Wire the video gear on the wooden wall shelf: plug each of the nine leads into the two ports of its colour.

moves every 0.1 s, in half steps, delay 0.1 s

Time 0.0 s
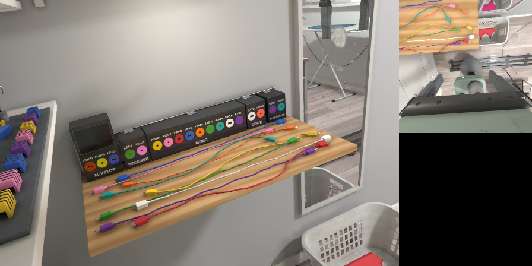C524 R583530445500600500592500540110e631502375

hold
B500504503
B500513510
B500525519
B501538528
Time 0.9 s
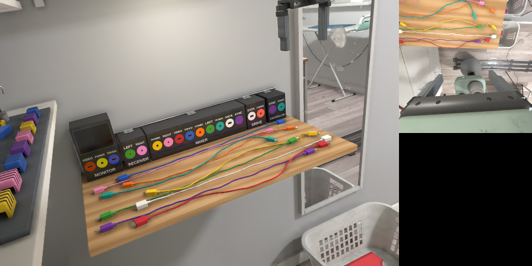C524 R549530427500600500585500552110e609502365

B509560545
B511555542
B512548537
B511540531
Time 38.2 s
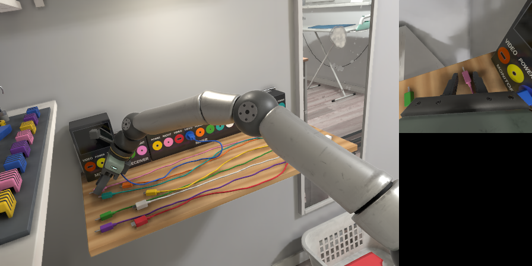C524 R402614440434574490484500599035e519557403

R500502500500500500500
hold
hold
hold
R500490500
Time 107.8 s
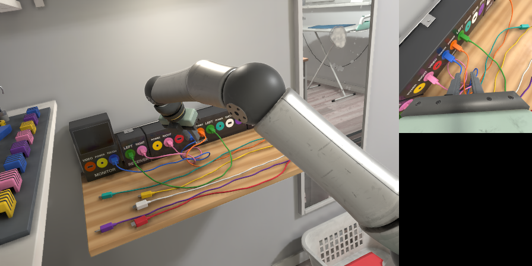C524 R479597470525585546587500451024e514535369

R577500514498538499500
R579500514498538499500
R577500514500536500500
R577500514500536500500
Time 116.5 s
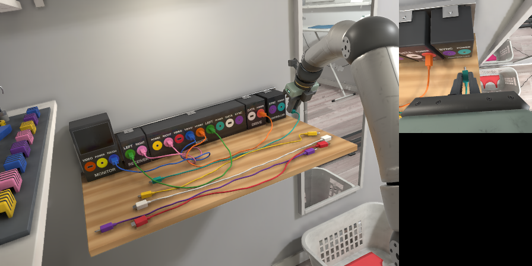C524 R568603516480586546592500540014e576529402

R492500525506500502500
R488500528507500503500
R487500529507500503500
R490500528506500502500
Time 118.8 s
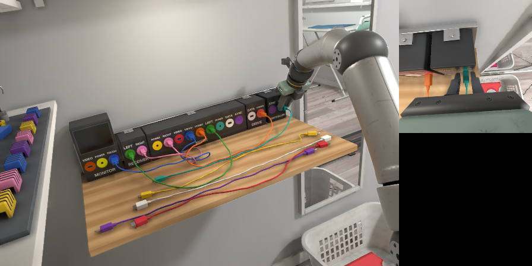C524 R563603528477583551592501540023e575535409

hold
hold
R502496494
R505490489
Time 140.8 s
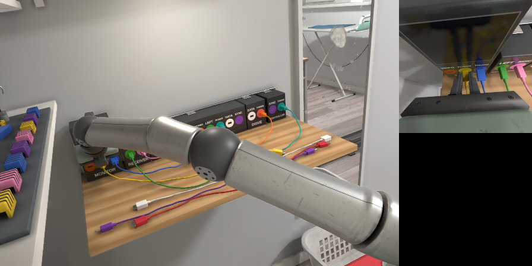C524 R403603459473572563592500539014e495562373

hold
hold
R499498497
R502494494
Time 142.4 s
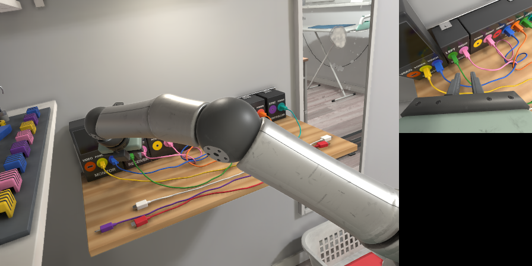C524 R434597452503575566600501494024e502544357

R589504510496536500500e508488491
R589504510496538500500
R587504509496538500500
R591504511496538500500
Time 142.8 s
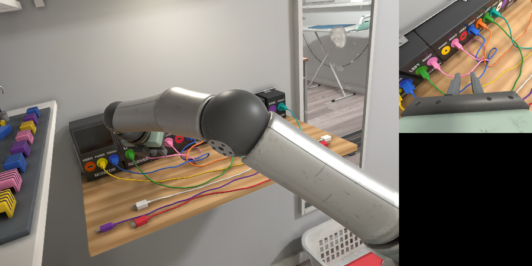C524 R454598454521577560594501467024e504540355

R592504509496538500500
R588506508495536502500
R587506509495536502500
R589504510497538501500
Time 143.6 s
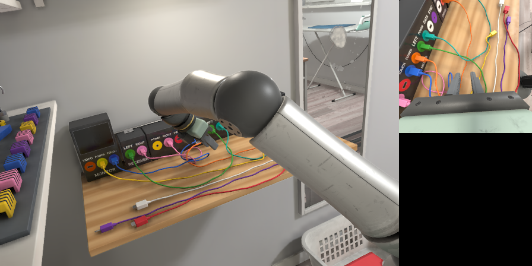C524 R494600458546581536561500421024e510535359

R588504508498538504500
R588504508498536504500
R588504508498536504500
R587504509498538504500
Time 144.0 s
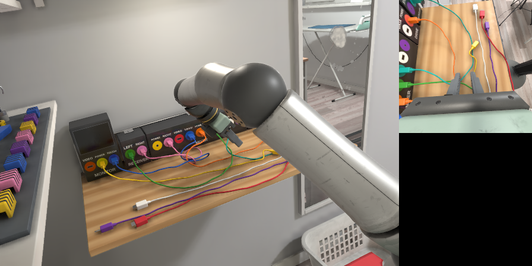C524 R514601460552583521537500407024e513534364

R586504507498538504500
R578510505498536506500
R570516504498536504500
R555524504500536504500
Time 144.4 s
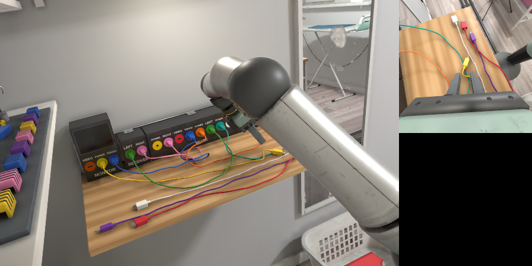C524 R532603461552585504509500400024e517533371

R539530501500534504500
R529526499501528503500
R520522500499522502500
R509512499499512502500
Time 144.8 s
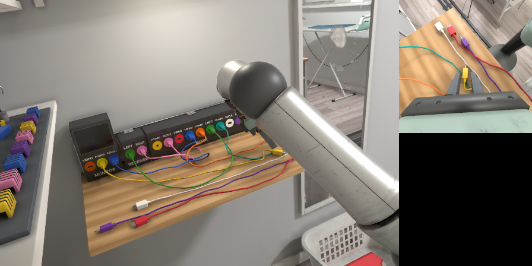C524 R540609462550587493485500401024e517536378

hold
hold
hold
hold
R503504499500506500494
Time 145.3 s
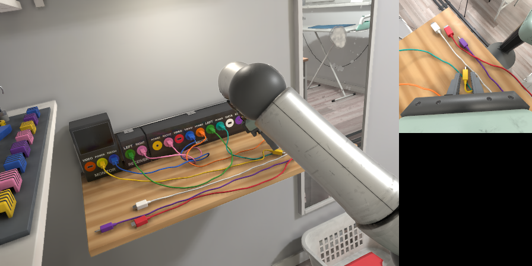C524 R541610462549587491481500402024e517537379

R504508500500510500500
R504514500500510500500
R504518500500510500500
R502520501
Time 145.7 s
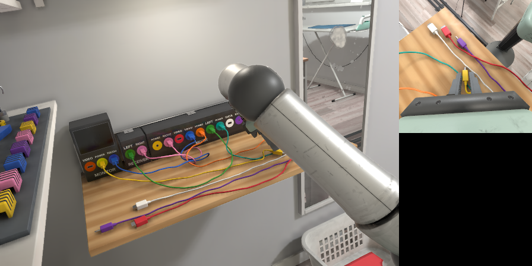C524 R541611461548587488476500403018e516539381

R500518500
hold
R500502500
R500500500500500500482
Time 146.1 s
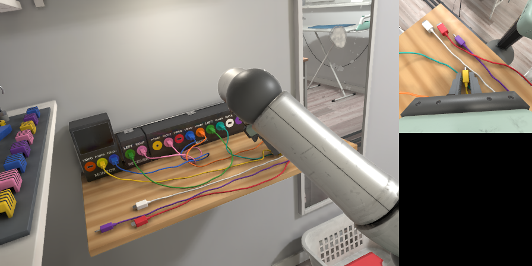C524 R542615461548587486473500404018e516540382

hold
hold
hold
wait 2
R499488502
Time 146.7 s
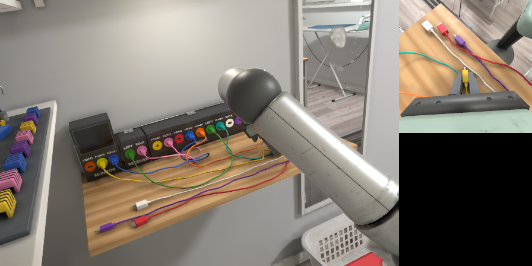C524 R542615461548587487473500404014e516540382

R497476501500498500500
R489466500500490500500
R478462499500480500500
R469464502500472500500
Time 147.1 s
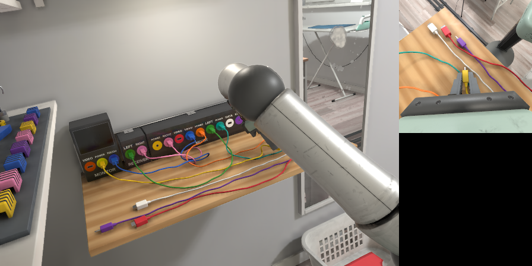C524 R540609462548587489479500402014e517538381

R461468500500466500500
R454474500500462500500
R452482501500462500500
R449488502500464500500
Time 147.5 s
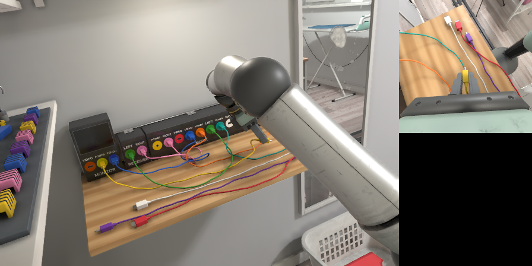C524 R531603462550587502505500400014e517534374

R445494500500462500500
R441496501502462501500
R443496501502462501500
R444496500500462500500
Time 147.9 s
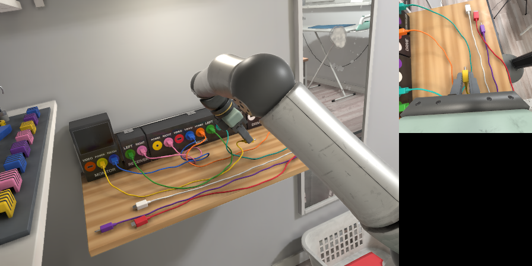C524 R519601462547587517533500406014e517532368

R444498500500462500500
R441498501500464500500
R441496501500464500500
R441496501500462500500
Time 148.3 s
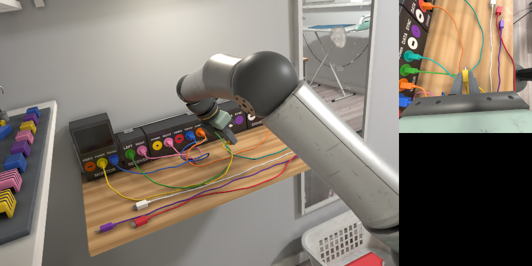C524 R506601462540587529559500419014e518530364

R444496500500462500500
R442496499500462500500
R441496501501462503500
R441496501501462503500
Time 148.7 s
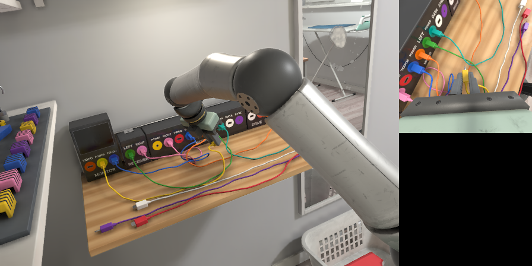C524 R493600462530587540580500440014e518529362

R442496499500462500500
R442498499500462500500
R442498499500462500500
R442496499500462500500
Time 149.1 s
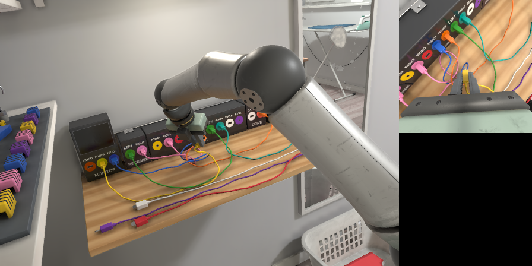C524 R480599462517587547594500465014e519528361

R440496498500464500500
R442496499500464500500
R442498499500462500500
R444498500501462503500
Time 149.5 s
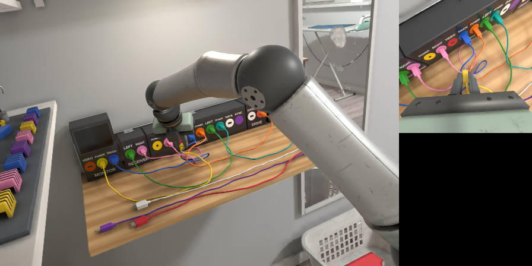C524 R467598461504587550600500493014e520528363

R448502499501462503500
R455510503500462500500
R463518506500462500500
R471520511500468500500
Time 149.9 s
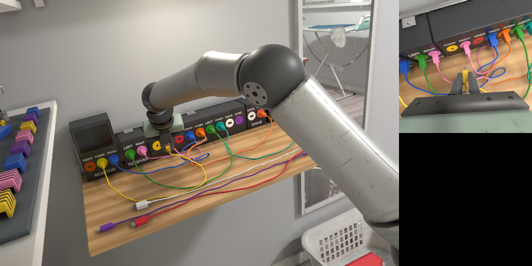C524 R456600462489587549597500522014e521528366

R478518515500474500500
R482512516499482502500
R488506517
R493502510500498500500
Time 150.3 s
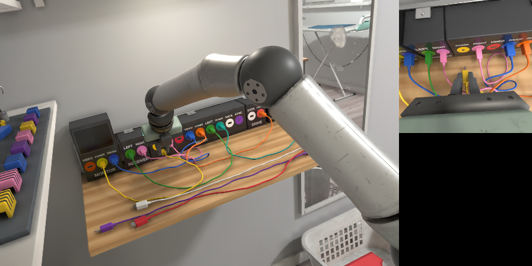C524 R451603465480586546592501539014e522530372

hold
hold
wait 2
R497500507504500502500
R494502515509500504500
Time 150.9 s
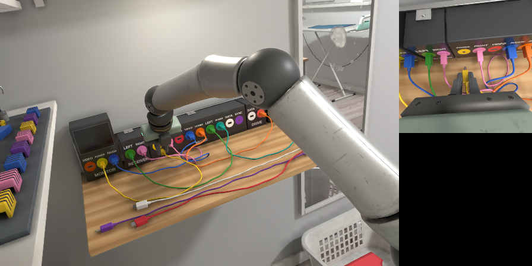C524 R451603466480587546592500539014e521531373

R490504524513500506500
R487502529515500506500
R487502529511500505500
R489502526507500503500
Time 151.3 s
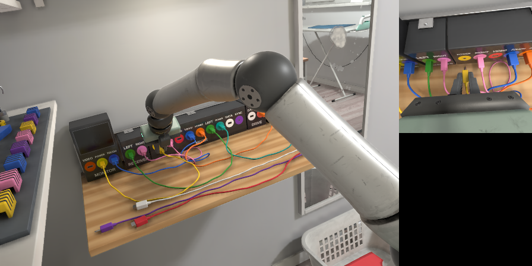C524 R449604471477582553592500539014e519532374

R492500523506500502500
R492500518
R494500513
R495500511
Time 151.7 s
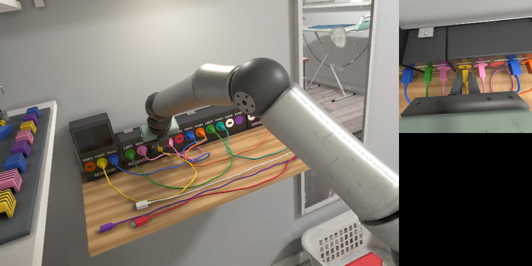C524 R447604475476579556592500539014e518535376

hold
hold
R494500513
R493500517
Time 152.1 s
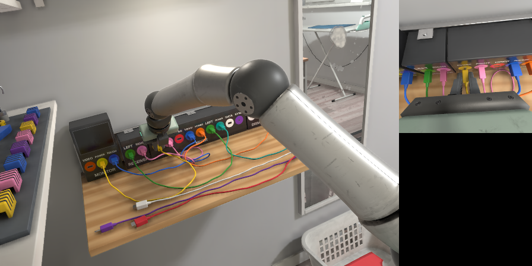C524 R446604476476580556592500539014e517535377

R491500520
R490500524
hold
R490500518
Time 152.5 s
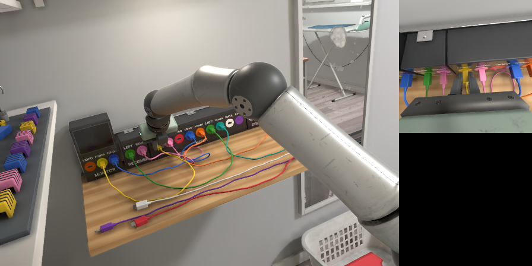C524 R446604477477580555592500539014e517537378

hold
hold
R493500510
R497498503506500502510
hold
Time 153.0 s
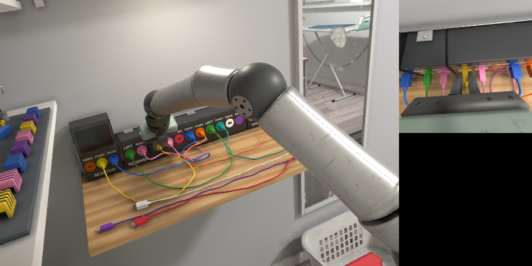C524 R446604477477580555592500539014e517537378

R499500502
hold
R502498496
R501492492
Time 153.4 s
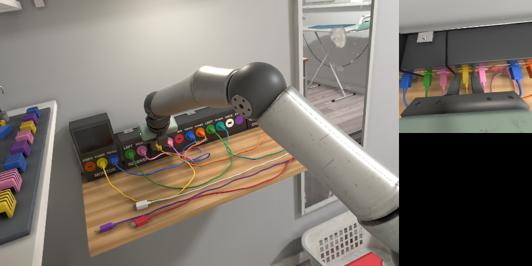C524 R446604478476579557592500539024e517536377

R504486486
R506482476500496500500
R508480466498490499500
R505480459496480498500
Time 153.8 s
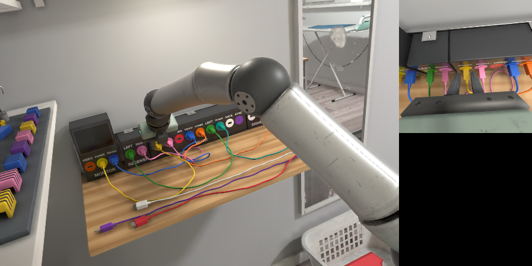C524 R446601475475579557591500540024e518534375

R498484454496472498505
R496490448494468498500
R496494444493466497500
R494500443493466495500
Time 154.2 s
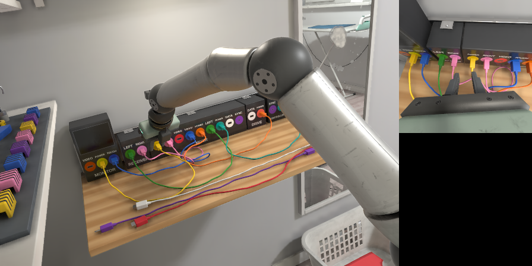C524 R447598464466581549582500557029e527526373

R495504441495464496500
R494506439495464496500
R496504439495464496500
R494506439497464497500
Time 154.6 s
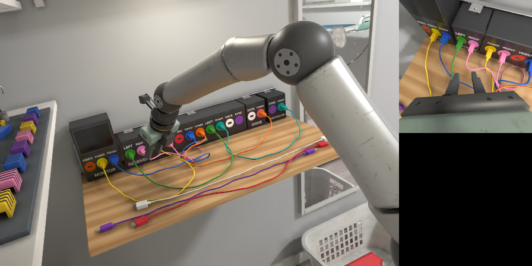C524 R446598451457583535564500577029e535522373

R496506439499466497500
R495506437500464500500
R496504439501464503500
R497504440500466504500
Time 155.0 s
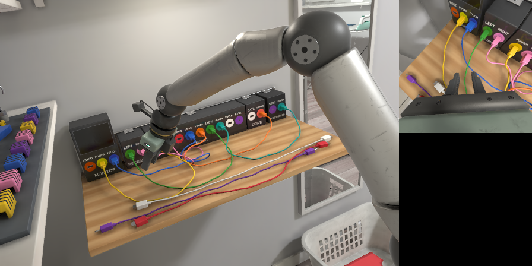C524 R444599437451584522540500592029e541519373

R496504439501466507500
R496504439502464510500
R497506442502466512500
R499504443499466513500e524496510
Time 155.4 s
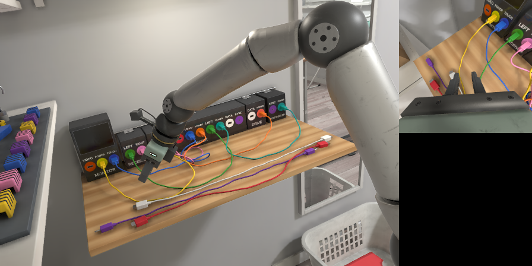C524 R443600424442581509515500599029e547517374

R498504445498466514500
R498504445500466515500
R499506447497468516500
R498508454497468516500
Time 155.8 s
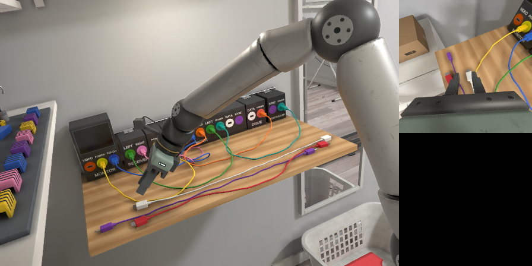C524 R443601411434575493489500599029e553517377

R499510462497468518500
R499512467496468515500
R501512472494468513500
R499512478496474509500
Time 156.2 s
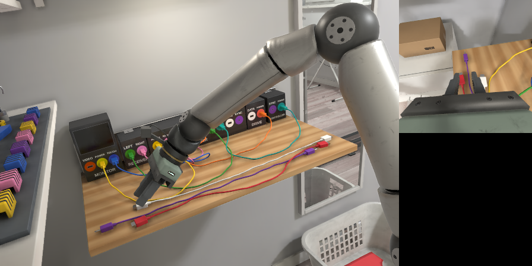C524 R443603402429566475466500594029e557520386

R500508485498482506500
R499504491498490504500
R501502498
hold
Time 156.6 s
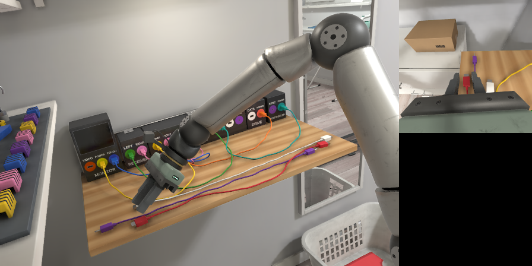C524 R443605399430561463453499588029e557524393

hold
hold
R500512500501502498500
R502524501501504498500
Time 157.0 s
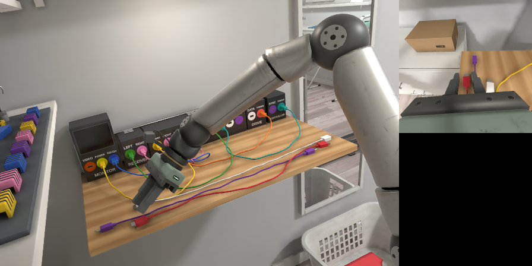C524 R443605399430561463453499588029e557524393

R502532501498506499500
R501534503499506502500
R500528500500504500500
R500520500
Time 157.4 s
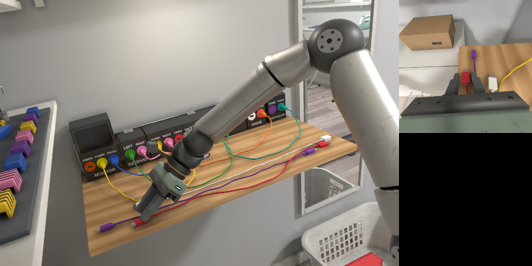C524 R443612399429561465456500590029e557526396

R500510500
hold
hold
R500500500500500500471
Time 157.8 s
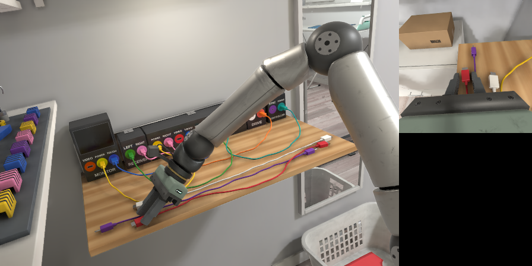C524 R443614399429562466456500590029e557528398

hold
hold
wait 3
R498488499
R497476501500504500500
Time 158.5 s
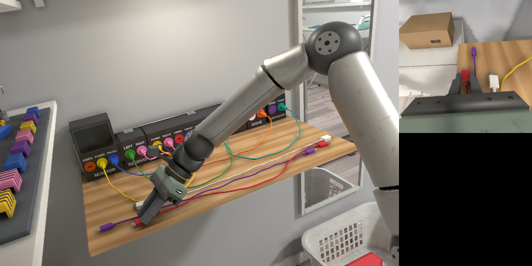C524 R443614399429561466456500590019e557528398

R492470508501510498500
R484472517502516494500
R474478524504524491500
R471484527506532487500
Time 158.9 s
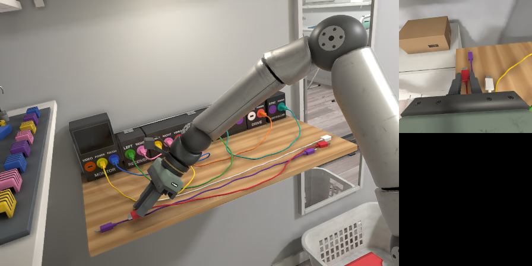C524 R441608401428563471463500593019e556524392

R467488531504534485500
R466490533503534484500
R465492535503534484500
R465494535503534484500
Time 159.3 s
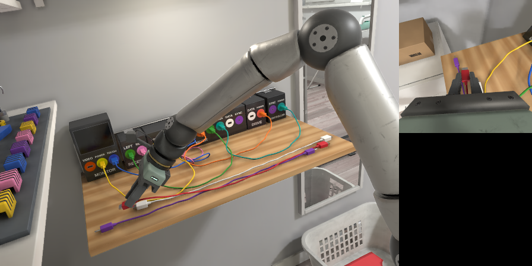C524 R434606408431572490486501599019e547520381

R465496535501536483500
R465496535498536484500
R465496535497536486500
R464498539497536486500
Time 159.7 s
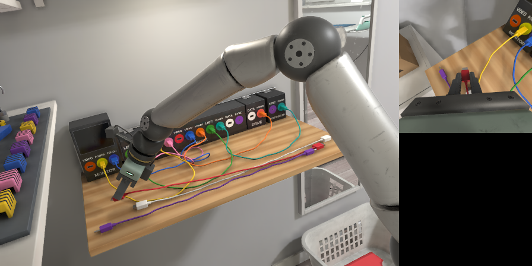C524 R426604415440580507513500599019e535522372

R462496538498536490500
R462496538498538495500
R464496539501538498500
R464496539502538501500
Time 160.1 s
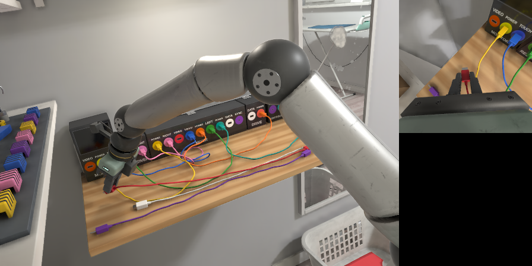C524 R418604424451584521539500592019e521528367

R464494539502536505500
R466494538504536506500
R468494534509534510500
R469496530512532514500
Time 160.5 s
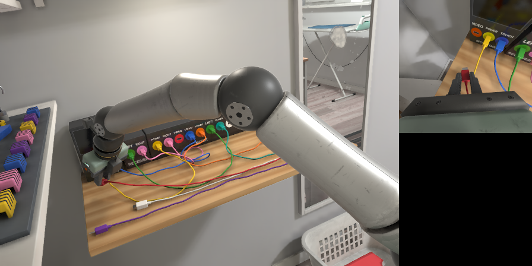C524 R410602433457583535564500577019e510536364

R474502526516532513500
R476508520518532514500
R479512513518530514500
R483516510519530512500
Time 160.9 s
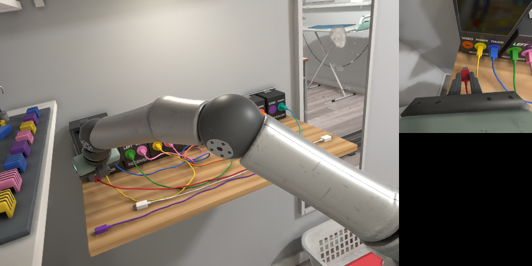C524 R404603438460574554580500559019e502544356

R484516513518528510500
R483514514515522506500
R488510517509514504500
R489506515
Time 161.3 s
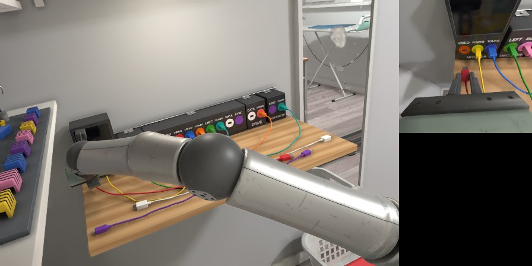C524 R401606441467563570591500542019e493555348

R495500511502502501500
hold
hold
hold
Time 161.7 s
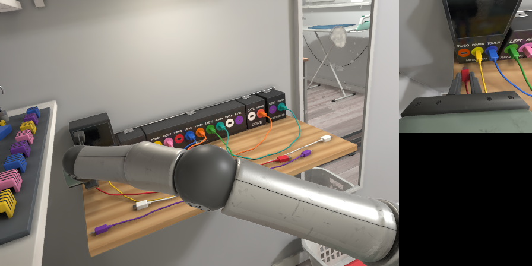C524 R399607443469561573592500539019e491559349

hold
R497496507
R493490517
R491488527
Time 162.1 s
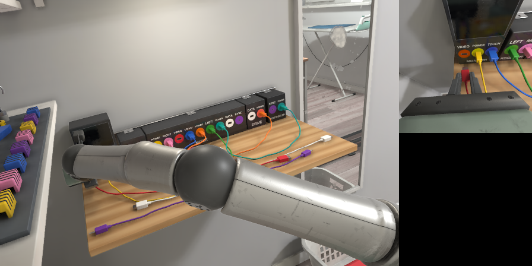C524 R399606444469561573592500539019e491559350

R489484530
R487488531
R488492528
R490496524
